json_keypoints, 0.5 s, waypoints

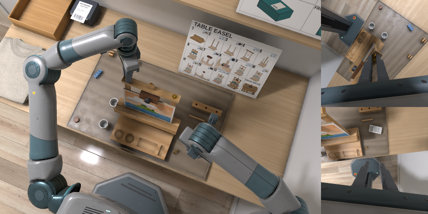R 424 -180 366, 0 0 -100, -20 -98 0, 34. L 578 172 355, -21 -2 -98, 67 73 -16, 12. Camera 235 -135 1455, 25 12 -96, 43 -90 0
{"right": {"points": [424.4, -180.5, 486.0, 429.4, -153.8, 366.0, 418.8, -206.9, 366.0]}, "left": {"points": [603.6, 173.9, 472.1, 588.7, 183.6, 352.4, 567.3, 160.2, 357.4]}}

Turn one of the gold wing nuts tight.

{"right": {"points": [424.3, -180.5, 486.0, 429.3, -153.8, 366.0, 418.7, -206.9, 366.0]}, "left": {"points": [603.6, 173.7, 473.4, 597.4, 193.0, 351.6, 558.3, 150.9, 360.8]}}
